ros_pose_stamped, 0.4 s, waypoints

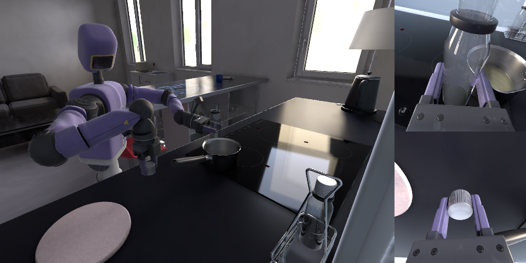R 296 -293 76, 0 1 -100, 49 87 1, 32. L 511 -49 102, 86 -50 -10, -51 -86 -2, 44. Camera 461 -798 407, -3 92 -39, 100 3 -2
right_pose: {position: {x: 0.2959, y: -0.2927, z: 0.0763}, orientation: {x: -0.256, y: -0.967, z: -0.004, w: 0.002}}
right_gripper: {position: 0.0317}
left_pose: {position: {x: 0.5107, y: -0.0495, z: 0.1021}, orientation: {x: 0.714, y: -0.204, z: 0.648, w: 0.168}}
left_gripper: {position: 0.0439}

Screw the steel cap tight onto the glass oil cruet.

right_pose: {position: {x: 0.3362, y: -0.2345, z: 0.1199}, orientation: {x: -0.169, y: -0.986, z: -0.005, w: 0.001}}
right_gripper: {position: 0.0003}
left_pose: {position: {x: 0.4446, y: -0.0735, z: 0.0882}, orientation: {x: 0.685, y: -0.287, z: 0.618, w: 0.257}}
left_gripper: {position: 0.0345}
